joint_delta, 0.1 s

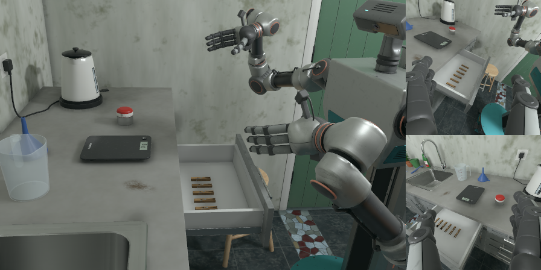R joints 33 62 26 128 -99 84 -75, 471 -362 442, 90 33 -30, 34 -94 0, 126, tips 0 -75 145, 23 73 147, 0 73 147, -23 73 147. L joints 49 45 -9 92 -62 89 -121, 527 255 390, 12 -95 -29, -96 -18 20, 126, tips 0 76 145, 23 -74 147, 0 -74 147, -23 -74 147. Torso joints 604. Base. Camera 920 964 736, -26 -87 -42, -96 26 4

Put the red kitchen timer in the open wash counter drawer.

R548533386452475480507483t500512500i500488500m500488500r500488500 L500500500499500500499500 B500500500
